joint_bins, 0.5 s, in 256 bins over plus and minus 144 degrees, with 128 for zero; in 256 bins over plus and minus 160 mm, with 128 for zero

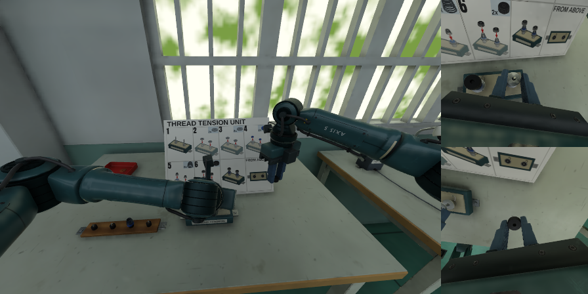R joints 95 36 -83 87 -86 101 -154, 509 -180 138, 0 0 -100, 44 -90 0, 24. L joints 89 23 -95 119 -141 81 88, 480 -5 92, 71 -18 -68, -25 -97 0, 26. Torso joints 340. Base. Camera 121 -1 447, 89 -1 -46, -1 -100 0

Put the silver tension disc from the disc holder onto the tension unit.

128 128 128 128 128 128 128 36 127 128 127 128 126 128 128 46 128 128 128 128
